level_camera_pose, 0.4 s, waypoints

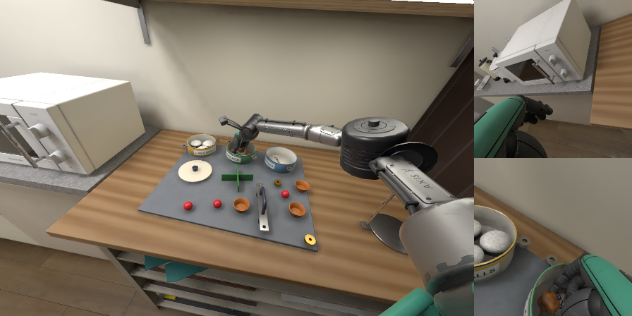R 8 425 628, -26 97 2, 4 -1 100, 13, tips 15 27 125, 15 68 125, 6 44 69, -9 41 61, -21 40 55. L -437 146 116, 0 100 0, 52 0 -85, 96, tips 15 12 123, 21 -106 124, 4 -106 125, -13 -107 122, -28 -104 102. Base. Camera 459, 3 59 81, 100 -5 0
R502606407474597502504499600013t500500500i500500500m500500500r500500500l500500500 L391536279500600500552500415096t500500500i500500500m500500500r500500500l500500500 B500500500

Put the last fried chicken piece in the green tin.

R502606407474597502504499600016t500498500i500503500
